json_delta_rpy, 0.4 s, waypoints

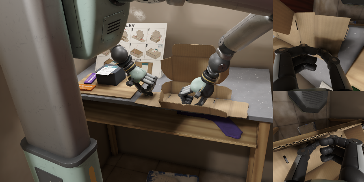R 396 -215 19, -7 47 -88, -12 87 47, 0, tips 0 0 146, 23 11 109, 0 11 108, -23 11 108. L 452 2 17, 19 -51 -84, -5 85 -52, 0, tips 0 -1 144, 23 -11 108, 0 -12 108, -23 -11 108. Base. Camera -510 -555 594, 75 49 -45, 51 -86 -9

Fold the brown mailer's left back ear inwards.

{"right": {"position": {"x": 4.5, "y": -10.1, "z": 32.3}, "rotation": {"roll": -0.2, "pitch": 0.3, "yaw": 0.0}, "thumb": {"thumb_x": 0.0, "thumb_y": -1.7, "thumb_z": -0.2}, "index": {"index_x": 0.0, "index_y": -0.1, "index_z": 0.1}, "middle": {"middle_x": 0.0, "middle_y": 0.8, "middle_z": -0.1}, "ring": {"ring_x": 0.0, "ring_y": -0.2, "ring_z": 0.3}}, "left": {"position": {"x": 0.3, "y": 1.5, "z": 18.4}, "rotation": {"roll": 0.6, "pitch": 0.1, "yaw": 0.1}, "grip": 0.11, "thumb": {"thumb_x": 0.0, "thumb_y": 20.9, "thumb_z": 7.9}, "index": {"index_x": 0.0, "index_y": -0.5, "index_z": -0.1}, "middle": {"middle_x": 0.0, "middle_y": -0.1, "middle_z": 0.2}, "ring": {"ring_x": 0.0, "ring_y": -0.4, "ring_z": -0.1}}, "base": {"forward": 0.1, "left": 0.0, "turn_left": 0.0}}
